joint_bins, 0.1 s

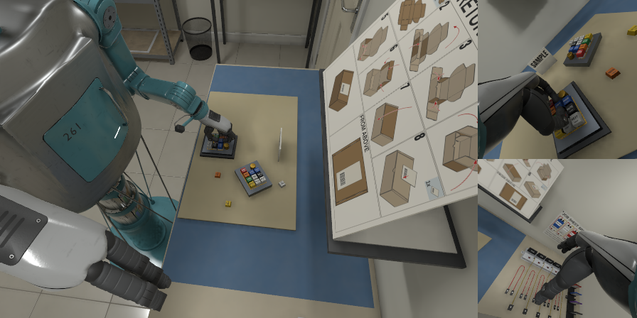R joints 126 54 -80 97 -92 97 -137, 472 -287 529, 0 0 -100, 100 0 0, 96, tips 15 -12 123, 21 106 124, 4 106 125. L joints -12 15 -12 129 -9 -78 33, 355 239 37, 1 1 -100, -97 -25 -1, 4, tips 18 -32 107, 18 -59 109, 6 -44 68. Torso joints 404. Base. Camera 628 -307 818, -20 52 -83, 95 32 -3

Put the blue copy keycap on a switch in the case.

128 128 128 128 128 128 128 255 128 128 128 128 128 128 128 128 128 128 128 128 128 128 128 128 5 128 128 129 128 126 129 128 128 128 128 128 128 128
